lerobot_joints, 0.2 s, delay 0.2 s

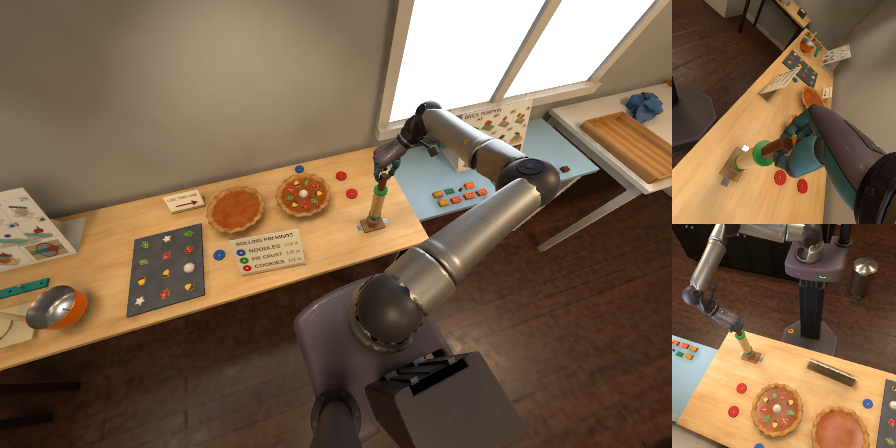R joints 75 77 71 74 146 -81 80, 478 -251 317, -1 0 -100, 6 100 0, 9, tips 15 30 124, 15 64 125, 7 45 62, -10 42 56, -22 42 51. Torso joints 933. Base. Camera 4 124 983, 47 -20 -86, -39 -92 0
{"j1.pos": 74.8, "j2.pos": 76.6, "j3.pos": 70.9, "j4.pos": 73.5, "j5.pos": 146.0, "j6.pos": -80.9, "j7.pos": 80.2, "grip.pos": 10, "thumb_x.pos": 14.8, "thumb_y.pos": 29.9, "thumb_z.pos": 123.6, "index_x.pos": 15.4, "index_y.pos": 63.6, "index_z.pos": 124.6, "middle_x.pos": 6.8, "middle_y.pos": 45.1, "middle_z.pos": 62.3, "ring_x.pos": -10.0, "ring_y.pos": 42.3, "ring_z.pos": 56.0, "little_x.pos": -21.9, "little_y.pos": 41.7, "little_z.pos": 50.5, "t1.pos": 932.7, "forward.pos": 0.0, "left.pos": 0.0, "turn_left.pos": 0.0}

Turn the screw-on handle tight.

{"j1.pos": 88.8, "j2.pos": 66.8, "j3.pos": 67.8, "j4.pos": 98.6, "j5.pos": 140.6, "j6.pos": -36.5, "j7.pos": 132.6, "grip.pos": 0, "thumb_x.pos": 16.5, "thumb_y.pos": 45.6, "thumb_z.pos": 119.0, "index_x.pos": 17.4, "index_y.pos": 49.4, "index_z.pos": 119.9, "middle_x.pos": 6.9, "middle_y.pos": 45.1, "middle_z.pos": 62.2, "ring_x.pos": -10.5, "ring_y.pos": 41.8, "ring_z.pos": 56.7, "little_x.pos": -21.6, "little_y.pos": 41.7, "little_z.pos": 50.4, "t1.pos": 932.7, "forward.pos": 0.0, "left.pos": 0.1, "turn_left.pos": 0.0}
